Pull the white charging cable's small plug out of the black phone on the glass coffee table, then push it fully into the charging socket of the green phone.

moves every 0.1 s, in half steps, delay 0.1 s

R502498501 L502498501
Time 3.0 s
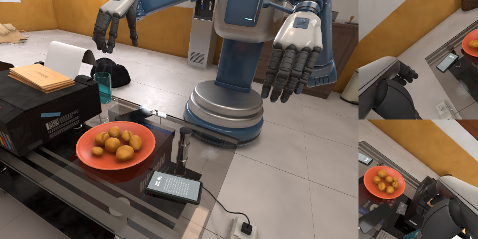C532 R445547457500600500456500410136t521485675i530648677m506649678r482650673l460647646e432524587 L571548386500600500544500590136t521515675i530352677m506351678r482350673l460353646e659556460

Li499500500m500502500
Li497500500m500527498r500515502l500503502
Li494500500m500563479r501559491l502531509
Li493500499m502578446r502584458l509576494
Lm503557439r503573424l511587455
Lm503525455r501534433l506556432
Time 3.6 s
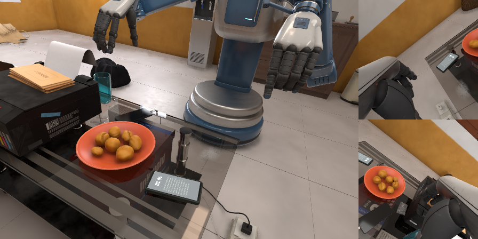C532 R445547457500600500456500410136t521485675i530648677m506649678r482650673l460647646e432524587 L571548386500600500544500590104t521516675i523354677m507426641r484425648l466409651e659556460

Lm501505482r501508468l502517450
Lm501502491r501500496l501500480
Lm500500493r501500497l501499494
Rt510505502i500505498m500501500 Lm500500495r501499495l501499496
Rt552537501i502521490m500513498r500506498l500501499 Lr500499495l500499496
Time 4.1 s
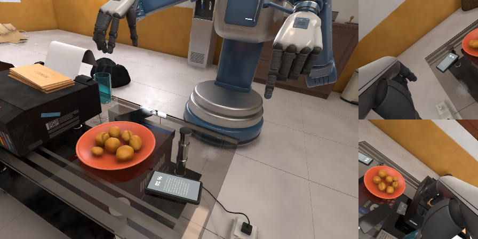C532 R445547457500600500456500410136t521485675i530649677m506649678r482650673l460647646e432524587 L571548386500600500544500590097t521516675i522357678m509438606r486444597l470445587e659556460

Rt582581481i505540476m500532493r498517494l496506496
Rt572616452i507548465m500549483r495541479l491514490
Rt516624433i506535472m501552471r494541476l485526478
Rt476589446i503518484m501535475r495534475l487524478
R501496502t473543474i502508492m501513488r498513489l492514486
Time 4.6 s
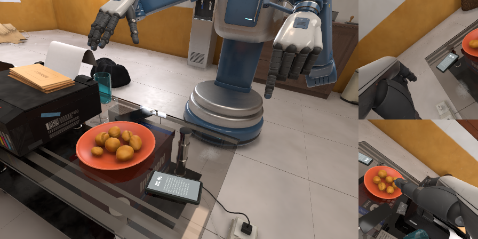C532 R445547457500600500456500410059t608620620i536695648m506707655r477693651l450662635e432524587 L571548386500600500544500590097t521516675i522357678m509438606r486443594l470445585e659556460

Rt485511495i499503497m500498502l496506493
Rt498489509i490467525m499466522r500483513l499498501
Rt490469518i486418540m499393522r503423527l502468517
Rt476449517i489384530m502359471r508370492l515411510
Rt458439501i496409510m503392439r510380446l522393468
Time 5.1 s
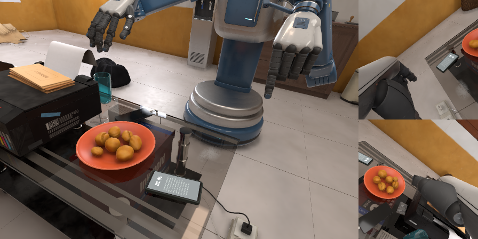C532 R445547457500600500456500410000t578625623i525646678m505641677r477652668l447650642e432524587 L571548386500600500544500590097t521516675i522357678m509438606r486443594l470445585e659556460

Rt460449491m503454442r507435427l518423442
Rt473467492i501485497l510474448
Rt486485496i500496499m500498495l504497481
R502498499t496497497m500499497r500500495l501500493 Li499499500
R502498493498496501500t497498497i501496499m501499497l501501496 L486504510500508500500t500497501i499502500
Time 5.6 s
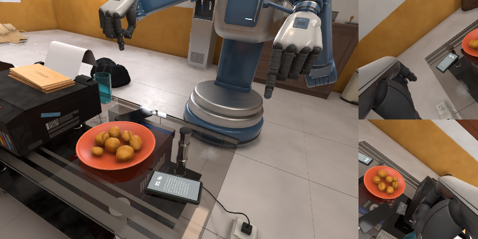C532 R445547457500600500456500410000t532564617i523574679m508562612r486557596l468554589e432524587 L571548386500600500544500590097t521516675i522357678m509438606r486443594l470445585e659556460

R504496484496490501500i501496499m501499497 L459516524501522502500t500493501i500506500
R506496477496486501500i501496499m500499497 L440524536501534502500t500490501i500509500
R507498475496484501500i500497499m500501496 L435526540499538502500t500489501i500510500
R505498476494484500500m500501497 L435526540499538502500t500490500i500510500
R505498476494484500500 L435526540499538502500t500489500i500510500
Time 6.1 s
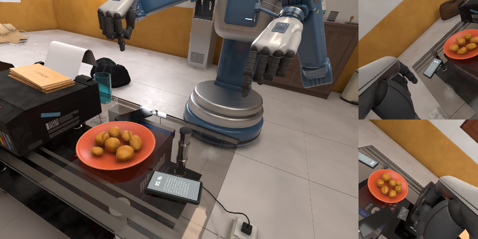C532 R446547452499600498466498406000t530563614i524569677m509562607r486557594l469555585e433524585 L559553393499600500564501577080t522504677i521368678m509438606r486443594l470445585e656558461

R505496476494486500500 L435524540501538502500t500489500i500510500
R507498475494486500500 L435524540501538504500t500489500i500510500
R507498475492484500500 L435526540501536504500t500489500i500511500
R505502476494484502500 L435526540499536504500t500490500i500511494
R503506476494484502500 L435524540499538504500t500491499i500511488
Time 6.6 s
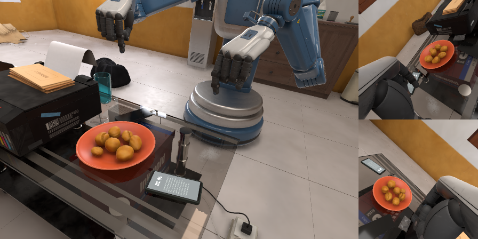C532 R447547445500600493479493402000t530563614i524568677m509562606r486557594l469555585e434525583 L543560403499600500585501553054t522487677i521384678m509438606r486443594l470445585e651559463

R506510477494486500500 L437526539499538504500t500491494i501510482
R506514479494486500500 L435526540501536504500t500490486i502509484
R506516479494484500500 L435526540501536504500t501491483i502509490
R505520480494486500500 L434524538501538504500t500497491i502510497
R505524480494488502500 L434524538499538504500t501497492i501506500
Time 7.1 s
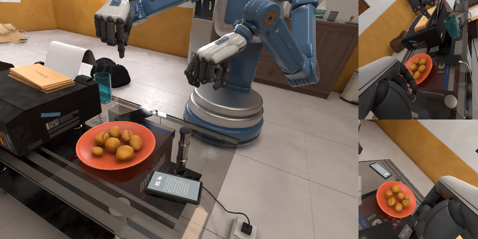C532 R448551439501599490491490401000t530563614i524568677m509562606r486557594l469555585e435527580 L528566412498600501597502526032t522472664i523400657m509438606r486443594l470445585e643559463

R505526482496490501500 L435524540499536504500t501494494i501505500
R505528482496490501500 L435524540501536504500t501491494i500504499e463480488
R504530484496492499500 L435524540501538504500t501489497e463472482
R506534484496492499500 L436524538499538504500t501491499i500502500e455474488
R504536484496492501500 L435526540499536504500t500498499i501506499m500500498r500500498l500500499
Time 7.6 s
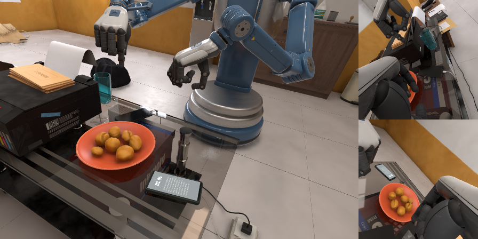C532 R449559434502599487501487401000t530563614i524568677m509562606r486557594l469555585e437530578 L509574423497600501599503490016t524461655i525409656m509438605r486443594l470445585e633554461

R504540484496490501500 L434524538501536504500t500503500i500501500m500499500r500500499l501500500
R504542486496490501500 L435524540501536504500t501500500m500500501r500500501
R504546486496490501500 L435524540501536502500t501498500i500501500m500500501r500500501
R504544486496492501500 L435524540499536502500t501491498i501507497m500500496r500499497l500499497
R504544486496492499500 L435524540499538502500t500498500i500500499m499500500r500499500l500499500
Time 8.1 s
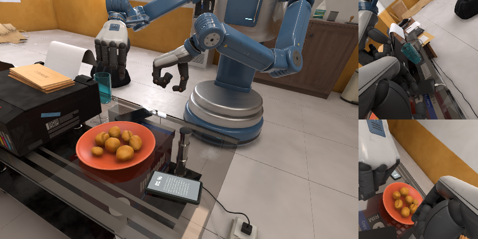C532 R449570430502599485510485402000t530563614i524568677m509562606r486557594l469555585e439534577 L492581433497600503591504459013t525459654i525411656m509438605r486443594l470445585e617549462

R504544486496492499500 L437524539499538502500i500497501m500500501r500500501l500500501
R506546484496490501500 L435524542499536502500i499495502e419450507
R504546484496490501500 L435522540499536504500e421434500
R504544486496492501500 L436524538501536504500e413420503
R504532491496494501500 L453516526501526502500e427434507
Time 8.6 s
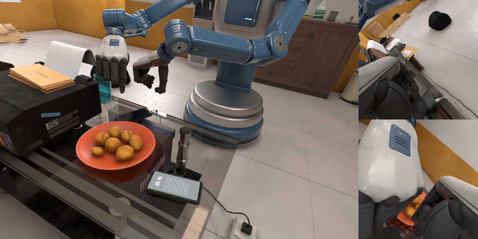C532 R450582425504598483518482403000t530563614i524568677m509562606r486557594l469555585e443538574 L476588443497600503572505431012t524457654i525410656m509438605r486443594l470445585e597538464

R505514494 L477506513499512502500e459466508
L499496502e490492501
hold
Ll500500499
R501502502 L501498502
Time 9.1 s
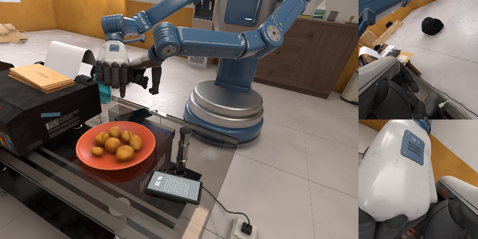C532 R450585424504598481520480404000t530563614i524568677m509562606r486557594l469555585e444540573 L471590446496600504566506426012t524457654i525410656m509438605r486443594l470445585e589530464

R502510501e500510494 L501506502e489506505
R502526501e500526494 L502522501l501500500e489522505
R502542499e502542493 L502540501e489536505
R502548499e505548494 L502544501e488538503
R502540499e503544495 L501538502e490536503
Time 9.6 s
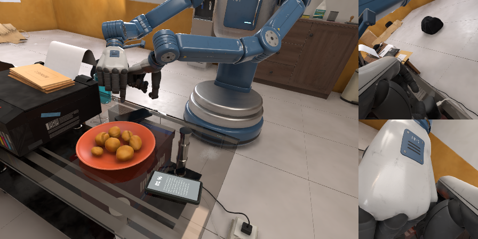C532 R450592424504598481520481404000t530563614i524568677m509562606r486557594l469555585e444544574 L471596446496600504567506426012t524458654i525410656m509438605r486443594l470445584e589535464

R502524501t500499499e500534494 L502522501e490526501
hold
hold
hold
hold
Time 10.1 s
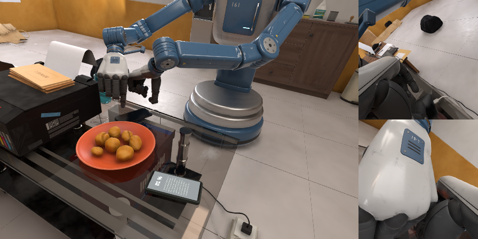C532 R450596424504598481520481404000t530562614i524568677m509562606r486557594l469555585e444550574 L471600446496600504566506425012t524458654i525410656m509438605r486443594l470445584e589541464

Rt500501499
R502500499 L501500504
R501518502 L507516510e501498496
R499540504 L511540518e510502493
R500554506501502502500t501500499 L516556520e512506490
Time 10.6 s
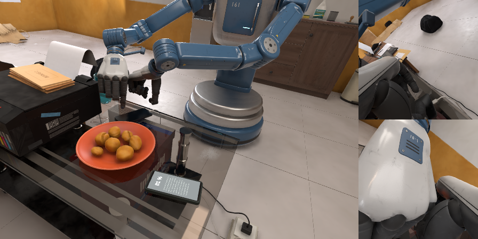C532 R450597424504598481520480404000t530563614i524568677m509562606r486557594l469555585e444551574 L471602446496600504567506426012t524458654i525410656m509438605r486443594l470445584e590541464

R500550506 L516556518500502500500e510506497
R499540504t501500500 L512546513e504502499
R501530502t499500500 L509536508500500500500e496496499
R502522501t499500500 L505526503e492494500
R502516501 L504520501e490492503
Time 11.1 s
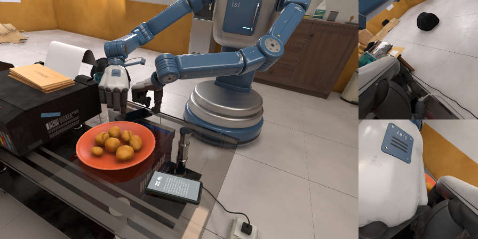C532 R449610425504598481519481404000t530563614i524568677m509562606r486557594l469555585e446555575 L474616450497600503566504425012t524458654i525410656m509438605r486443594l470445584e593542462

R501514502 L502516501e489494505
R502512499 L502512501e487494506
R501512502 L501506502e489498505
Le491500505
Lt500500501
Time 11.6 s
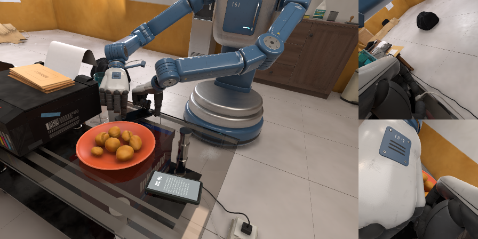C532 R449612425504598480519480404000t530563614i525567677m509562606r486557594l469555585e447556575 L474619450497600503566505425012t525457654i525410656m509438605r486443594l470445584e593541461

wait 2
R502514501 L502498501t499500501
R502518501 L504494501e495490497
Lt499500501
R502518506
L501498502
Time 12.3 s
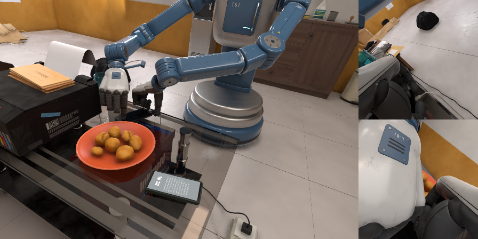C532 R449612425504598480519480404000t530563614i525566676m509562606r486557594l469555585e447556574 L474618450497600503566504425012t524457655i525410656m509438605r486443594l470445584e593539460

Ri499503501
hold
Ri499504501 Lt501500499
hold
L502496501
Ri499505502
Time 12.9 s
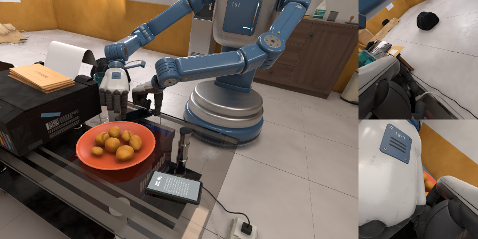C532 R449612425504598480519480404000t529563614i525566676m509562606r486557594l469555585e447556575 L474618450497600504566505425012t525457654i525410656m509438605r486443594l470445584e593540460

Ri499506502
L502498499
hold
hold
L500498500t499497500i500503500
Ri499506502 L500500500t500495500i501505500e488492503
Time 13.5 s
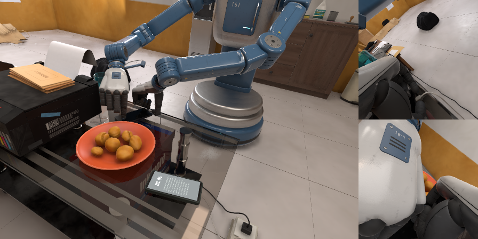C532 R449612425504598480519480404000t529563614i525567677m509562606r486557594l469555585e447556575 L474618450497600504566505425012t525457654i525410656m509438605r486443594l470445584e593540460

L500500500e490492501
Li500505500
Lt500498500i500505500
Li500505500
Lt500497500i501505500
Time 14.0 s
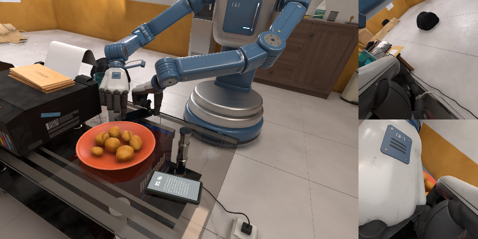C532 R449612425504598480519480404000t529563614i525567677m509562606r486557594l469555585e447556575 L474618450497600504566505425003t525452654i525417657m509438605r486443594l470445584e593539460

Lt500497500i501505500
Lt500496501i500501500
Lt500496500
Ri499506502 Lt500496500
Lt500496500
Lt500499499i501504498r500500499
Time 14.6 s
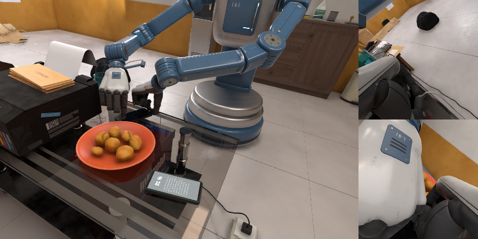C532 R449612425504598480519480404000t529563614i525568677m509562606r486557594l469555585e447556575 L474618450497600504566505425000t525446655i526419657m509438605r486443594l470445584e593539460

Lt500498498i501505497m500500498r500500497l500500498
Lt500497498i501506498m500500496r500500496l500499497
Lm500500496r500500496
Lm500500496r500499497l500499497
L504498501t501495498i501505498m500500497r500499497
L505498503t501494497i501506497m500500497r500499497l500500498e499494498
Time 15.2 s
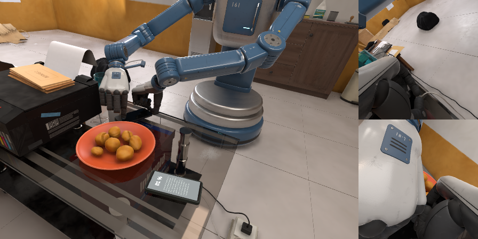C532 R449612425504598480519480404000t529563614i525568677m509562606r486557594l469555585e447556575 L474618450497600504566505425000t525447655i526421657m509438600r486443589l470443581e593539460

L507500504e501490496
L508498506t501493496i501507496m500500497r499499498l501500498e502490493
L509498508e505494494
L508498506t501491496i501508496m500499497r500499497l501499498e505494494
L509498508e507498496
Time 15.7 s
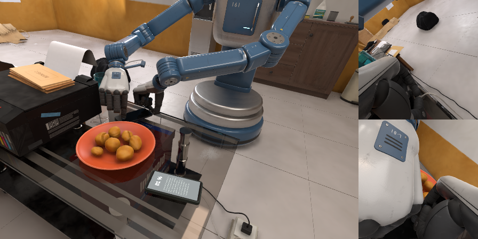C532 R449612425504598480519480404000t529563614i525568677m509562606r486557594l469555585e447556575 L475618451497600503566504425000t524447655i526421657m509438596r486442586l470443578e595537457

Ri499505501 L511498509t502490495i502509495m500499498l500499498e509502495
L509496508i502510495m500500498r499499498
Lt503489495l500500498
Ri498509502
Lt503488494i502511494m500500498r500499498l501500498
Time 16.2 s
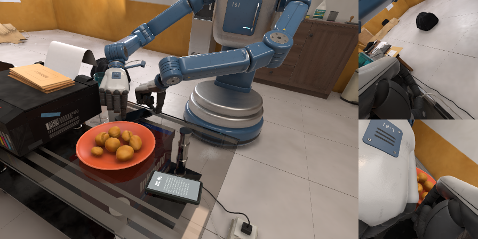C532 R449612425504598480519480404000t529563614i524568676m509562606r486557594l469555585e447556575 L477618452497600503566505425000t524447655i526421657m509437593r485441583l469442575e598536455

Ri500501500 Lt502487493i502512494m500499498
Ri500498500
Ri500496499 Lt502485492i502513493m500499498r500499498l500499499
Ri501495499
Ri500499500 Lt503486493m500500498l500499499
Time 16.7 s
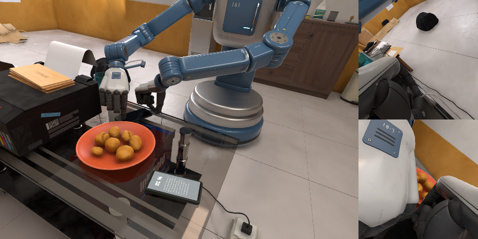C532 R449612425504598480519480404000t529563614i525568676m509562606r486557594l469555585e447556575 L477618453497600504566505425000t524447655i526421657m509436591r486440581l469441573e598536455

Ri500497499 L506484498t503487494i502512494r500499499
Ri501495498 L512466497t503488494i502511494
Ri501494498 L532454482500498500500i502510495
Ri501493497 L558456462500494500500
R502520506i501492497 L576466440t503489494e574488462
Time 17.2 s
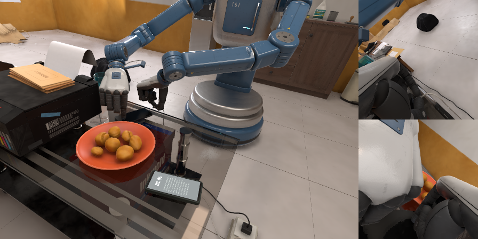C532 R449612425504598480519479404000t529563614i525566676m509562606r486557594l469555585e447556575 L481612451497600503567504426000t524447655i526421657m509436589r486439580l469441573e602535452

Ri502490496 L578474431502494501500i502509495e567488466
R502518506 L571484423502492499500
Ri502489495 L566492414502490499500t502489494
L561496409501492498500
R502518508i501495497 L560500405501492498500
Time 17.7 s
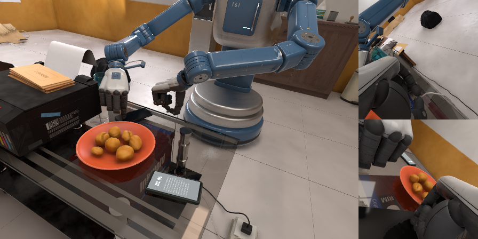C532 R449612425504598480519480404000t529563614i526559673m509562606r486557594l469555585e447556574 L498607432496600503571505430000t525447655i527421657m509436589r486439580l469441573e619532444

Ri500498499 L558500406499492498500e512488492
L560500405500492500500e512486492
L559498403500492500500
L557500404500490500500
L558500406499490498500
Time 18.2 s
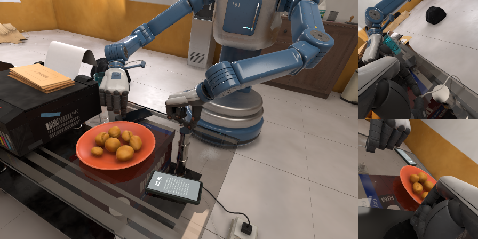C532 R449612425504598480519480404000t529563614i526558673m509562606r486557594l469555585e447556574 L512607408495600504576506435000t525447655i527421657m509436589r486439580l469441573e625530441

L558500406498492499500
Ri500498499 L558502408498492499500
L556504415498492499500
L549512440499494496500
L540520467497494497500
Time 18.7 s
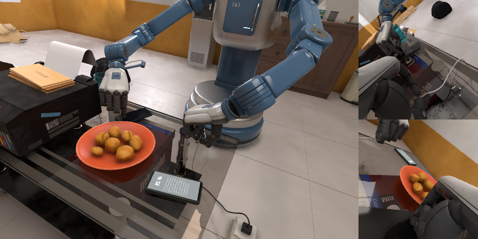C532 R449612425504598480519480404000t529563614i526558673m509562606r486557594l469555585e447556574 L526608384495600504581507441000t525447655i527421657m509436589r486439580l469441573e622527441

Ri500499499 L532532497e518512499
L531536512498496499500
L522530519
R502516506 L515522516
Ri500498499 L510514512
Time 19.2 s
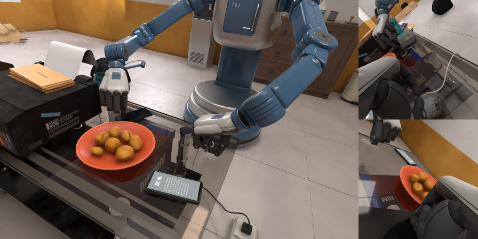C532 R449612425504598480519480404000t529563614i526559673m509562606r486557594l469555585e447556575 L533616384496600503583505444000t525447655i527421657m509436589r486439580l469441573e628530440

Ri500497499 L508512512
L507508508
Ri501496499
hold
Lt503489494i501508496r499500499
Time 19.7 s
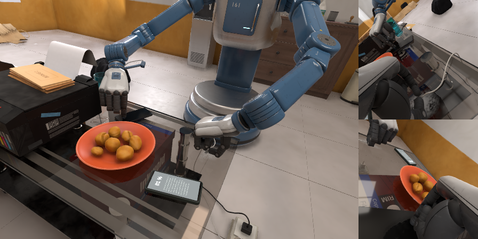C532 R449612425504598480519480404000t529563614i526558673m509562606r486557594l469555585e447556574 L534618386496600503583505444000t525447655i527421657m509436589r486439580l469441573e631532441

hold
Ri500497498
Ri500498499
Ri499500499
Ri499501500 Lt501495497i500504498
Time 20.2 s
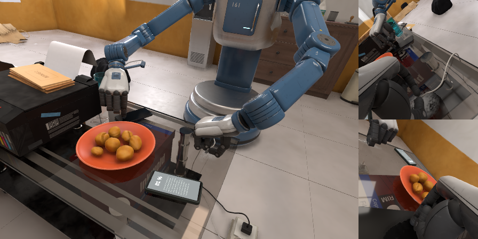C532 R449612425504598480519480404000t529562614i526558673m509562606r486557594l469555585e447556574 L534618386496600503583505444000t525447655i526421657m509436589r485439580l469441573e631532441

Lt500501500i500500501
Li500499500
Lt500501500
Lt500502500i500498499
Ri500499500 Lt500503500i500497500m500501503r500501502l500501502
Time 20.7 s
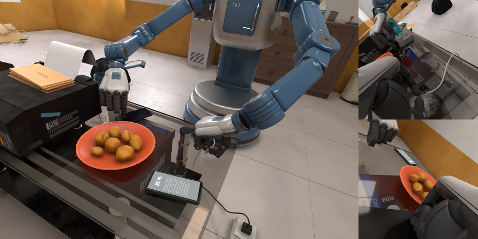C532 R449612425504598480519480404000t529563614i526559673m509562606r486557594l469555585e447556574 L534618386496600503583505444000t525448655i526420657m509436589r485439580l469441573e631532441

Lt500505500i499494500m500501508r501504505l501503504
Lt500508500i499491500m500501508r500503509l502504506
Li499492500m500500509r500500506l501502507
Lm499500508r500501504
Lm499501507r500500503l500500503
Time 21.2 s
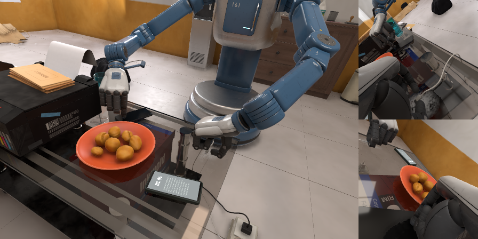C532 R449612425504598480519480404000t529563614i526558673m509562606r486557594l469555585e447556574 L534618386496600503583505444011t525456655i525410657m509438599r486442588l469444580e631532441

Ri499501500 Lm500500503r500500503l501500503
Lm500500502r500500503
Lr500500503l501500503
Ri499501501
Lt500500499m500500501r500501502
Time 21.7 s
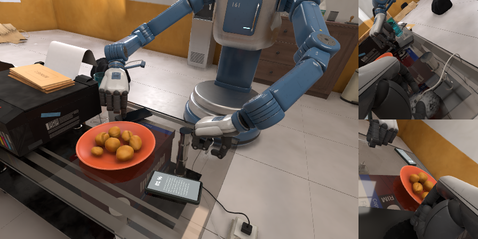C532 R449612425504598481519480404000t529563614i526559673m509562606r486557594l469555585e447556574 L534618386496600503583505444012t525457655i525409657m509438605r486442592l470445584e631532441

Ri499501500
Ri500500499
Ri499501500
Ri499502501
hold
